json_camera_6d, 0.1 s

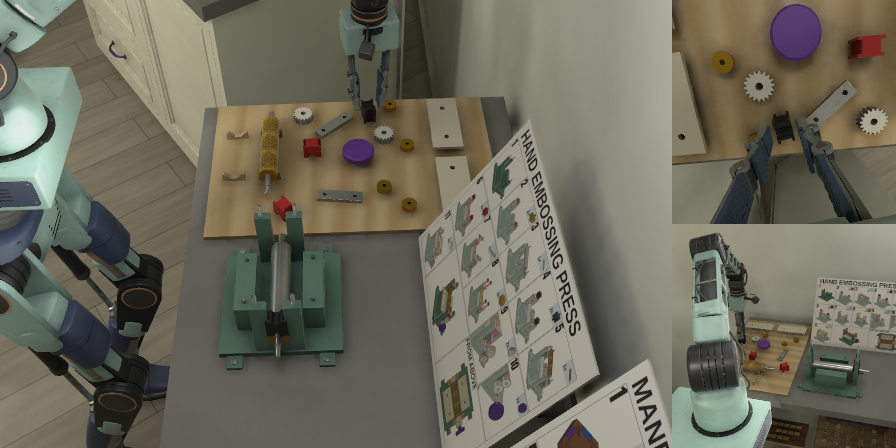R 61 -241 1501, 2 65 76, -98 16 -11, 34. Base. Camera 1046, -3 -65 -76
{"arm": {"position": [0.061, -0.241, 1.501], "rotation": [0.192, 0.741, -0.644, -0.981, 0.160, -0.108], "gripper": 0.034}, "base": [0.000, 0.000, 0.000]}

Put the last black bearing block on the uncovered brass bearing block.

{"arm": {"position": [0.062, -0.234, 1.508], "rotation": [0.192, 0.741, -0.643, -0.981, 0.161, -0.107], "gripper": 0.034}, "base": [0.000, 0.000, 0.000]}
